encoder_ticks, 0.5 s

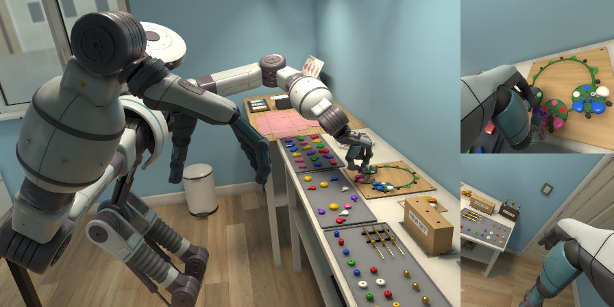R joints 16 82 65 97 87 -105 0, 475 -703 1299, 0 0 -100, 100 0 0, 119, tips 21 -14 152, 30 130 154, 6 130 155. L joints 127 28 -110 94 61 -87 116, 826 100 902, 0 -1 -100, -72 -70 1, 6, tips 24 -38 133, 27 -74 136, 8 -56 79. Torso joints 409. Camera 611 -1231 1546, -19 91 -37, 98 15 -13
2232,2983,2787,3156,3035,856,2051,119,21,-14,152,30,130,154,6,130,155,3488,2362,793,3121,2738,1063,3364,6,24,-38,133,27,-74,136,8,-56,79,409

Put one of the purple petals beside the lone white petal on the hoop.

2232,2982,2787,3156,3035,856,2051,119,21,-14,152,30,130,154,6,130,155,3448,2307,822,2923,2906,847,3677,0,25,-46,130,28,-67,132,8,-56,79,410
